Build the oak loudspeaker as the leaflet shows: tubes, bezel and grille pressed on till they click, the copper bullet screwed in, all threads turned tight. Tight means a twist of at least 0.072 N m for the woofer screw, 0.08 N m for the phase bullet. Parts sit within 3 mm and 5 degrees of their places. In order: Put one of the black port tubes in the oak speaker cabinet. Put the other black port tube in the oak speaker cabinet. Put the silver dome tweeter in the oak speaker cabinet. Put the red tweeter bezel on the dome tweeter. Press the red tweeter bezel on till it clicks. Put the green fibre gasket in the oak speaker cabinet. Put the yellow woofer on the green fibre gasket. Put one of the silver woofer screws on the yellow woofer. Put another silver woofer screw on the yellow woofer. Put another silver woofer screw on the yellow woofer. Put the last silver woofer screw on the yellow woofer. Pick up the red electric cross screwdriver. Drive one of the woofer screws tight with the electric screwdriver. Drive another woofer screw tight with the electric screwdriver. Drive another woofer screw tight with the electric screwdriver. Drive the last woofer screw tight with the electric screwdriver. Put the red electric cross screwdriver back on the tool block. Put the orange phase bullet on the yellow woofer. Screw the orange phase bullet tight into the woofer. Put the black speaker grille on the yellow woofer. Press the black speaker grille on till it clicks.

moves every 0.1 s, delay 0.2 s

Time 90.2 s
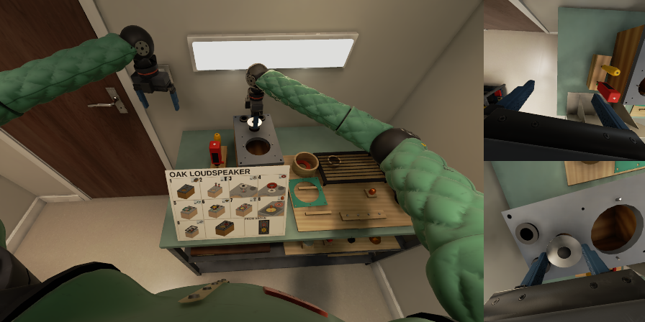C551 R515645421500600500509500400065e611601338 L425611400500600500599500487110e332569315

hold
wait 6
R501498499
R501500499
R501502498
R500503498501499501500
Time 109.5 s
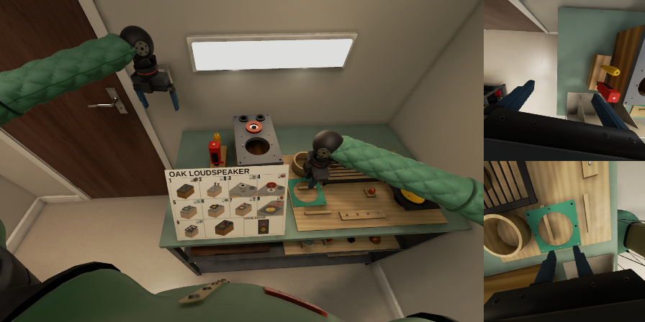C551 R570668348502600500505500400033e673607276 L424611401500600500599500487110e331570316

R508524490
R503517496
R501511499
hold
hold
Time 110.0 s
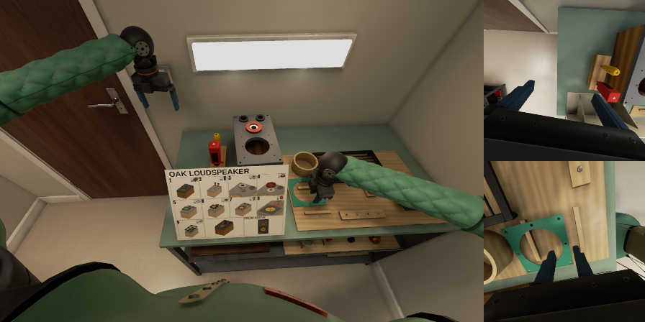C551 R575679343501600500505500400033e675608270 L424611401500600500599500487110e331570316

R500499498
hold
hold
hold
hold
R500500500
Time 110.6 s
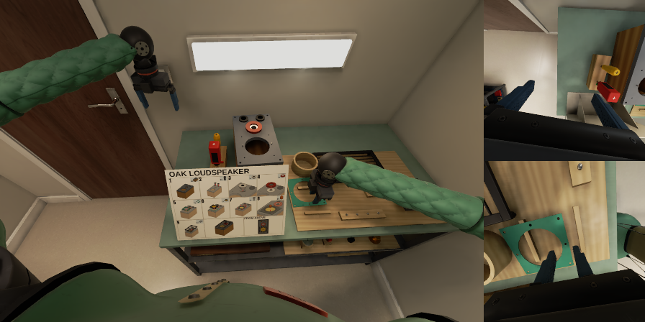C551 R574680343501600500505500400033e675608270 L424611401500600500599500487110e331570316

hold
R500499499
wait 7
R499505498501500497500
R498511497501500493500
R497517497501500493500
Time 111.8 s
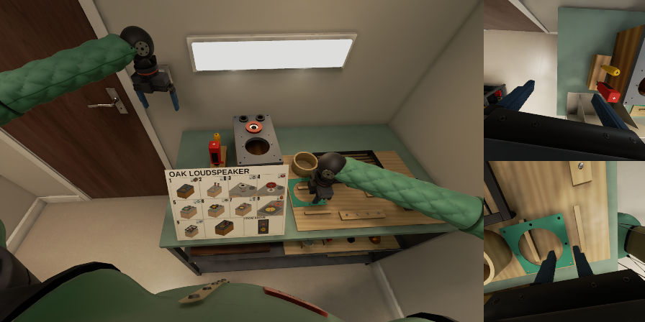C551 R574680343502600500505500400033e675609270 L424611401500600500599500487110e331570316

R498520498501500496500
R500520498500500498500
R502517499
R502511500
R502508499
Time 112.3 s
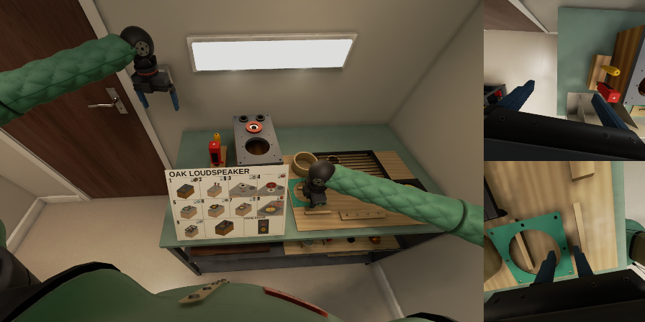C551 R573690342510599501505500400033e671614272 L424611401500600500599500487110e331570316

R501504499
hold
hold
R501499498500499500467
hold
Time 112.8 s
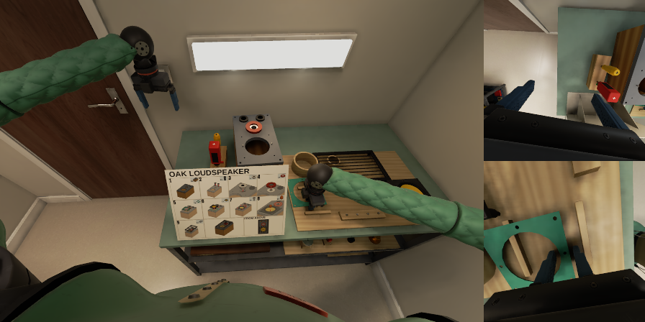C551 R574693343510599501505500400033e671615272 L424611401500600500599500487110e331570316

hold
hold
hold
hold
R500487499
R500475500
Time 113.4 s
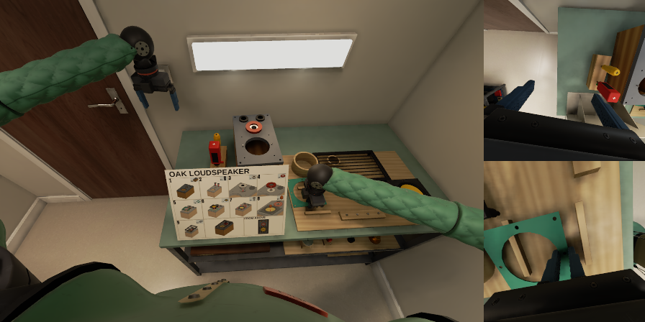C551 R574693342510599501506500400017e671615272 L424611401500600500599500487110e331570316

R501461501
R500454504
R496454514
R492456526500500501500e492489528
R489462535500500502500
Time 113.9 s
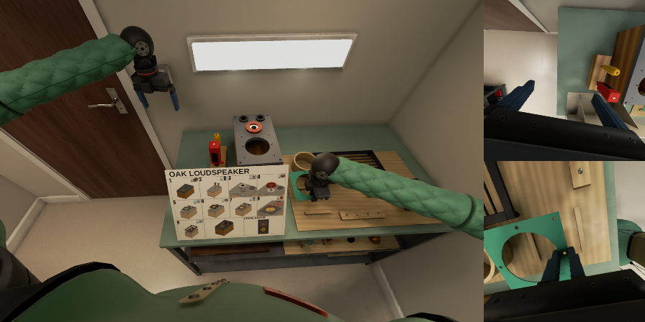C551 R573674345510599501506500400017e672609276 L424611401500600500599500487110e331570316

R489464539500499502500
R488466540500499502500
R487465540500499502500
R485467539
R481470538501499502500
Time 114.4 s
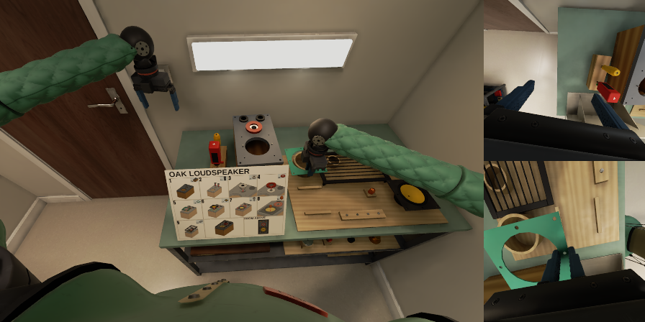C551 R567656365507600500507500400017e666605291 L424611401500600500599500487110e331570316

R472475535500499502500
R464481530500499502500
R455489519500499502500
R450495507
R446498496501499502500
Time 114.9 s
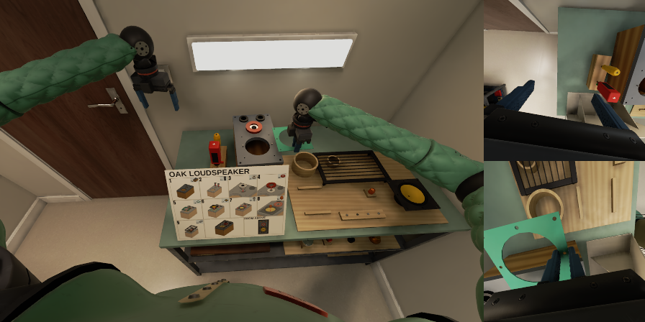C551 R547645382503600500509499400017e651605309 L424611401500600500599500487110e331569316

R449498490501499502500e466510524
R452500488500499503500e468509521
R458502488
R469506491
R481509494
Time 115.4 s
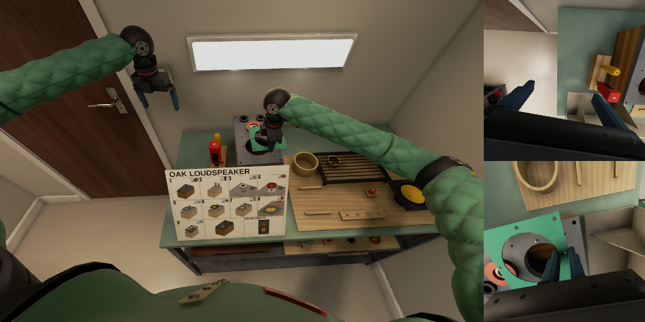C551 R524645378501600500510500400017e635610321 L425611400500600500599500487110e332569316

R492509497
R498507497
R501503498
hold
hold
